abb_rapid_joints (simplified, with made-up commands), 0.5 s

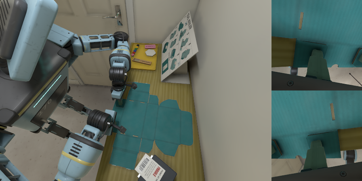R joints 111 23 -87 110 83 -77 81, 428 7 21, -3 26 -97, 10 -96 -26, 0. L joints 101 48 -76 126 81 -81 81, 414 135 21, 2 -26 -96, 9 -96 26, 0. Torso joints 341. Base. Camera 641 -151 668, -21 51 -83, 95 31 -5
T_ROB_R: MoveAbsJ [110.9,22.6,-87.1,110.0,82.8,-77.4,81.1], v10, fine, tool0;
T_ROB_R: g_MoveTo 0.0;
T_ROB_L: MoveAbsJ [101.1,48.0,-76.5,126.0,80.6,-81.3,81.0], v10, fine, tool0;
T_ROB_L: g_MoveTo 0.0;
Set_torso [341.3];
Set_base [0.0,0.0,0.0];

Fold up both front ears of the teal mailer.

T_ROB_R: MoveAbsJ [111.0,16.8,-88.0,106.3,82.1,-76.7,83.2], v80, fine, tool0;
T_ROB_L: MoveAbsJ [99.7,54.2,-75.5,127.4,82.0,-80.0,76.2], v80, fine, tool0;
Set_base [0.0,-0.2,0.0];
